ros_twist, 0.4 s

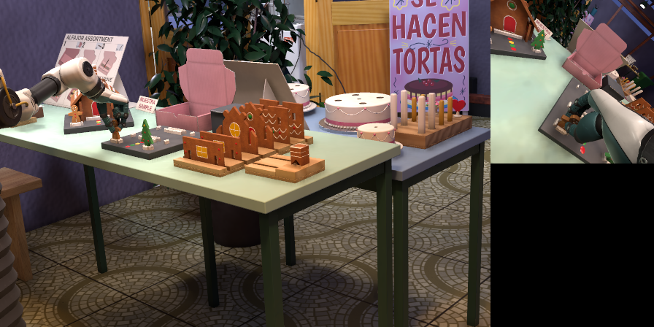R 446 -310 66, 9 0 -100, 92 -39 8, 2, tips 15 39 124, 23 57 125, 6 56 125, -10 40 60, -21 38 54. Base. Camera -1383 -1304 536, 91 30 -29, 29 -95 -7

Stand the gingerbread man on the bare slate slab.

twist: {linear: {x: 0.000, y: 0.000, z: 0.000}, angular: {x: 0.00, y: 0.00, z: 0.00}}
gripper: {position: 0.010}
thumb: {thumb_x: -0.004, thumb_y: -0.062, thumb_z: 0.021}
index: {index_x: 0.004, index_y: 0.035, index_z: 0.011}
middle: {middle_x: 0.002, middle_y: 0.034, middle_z: 0.012}
ring: {ring_x: 0.000, ring_y: 0.000, ring_z: 0.000}
little: {little_x: 0.000, little_y: 0.000, little_z: 0.000}
cmd_vel: {linear: {x: 0.000, y: 0.000}, angular: {z: 0.000}}
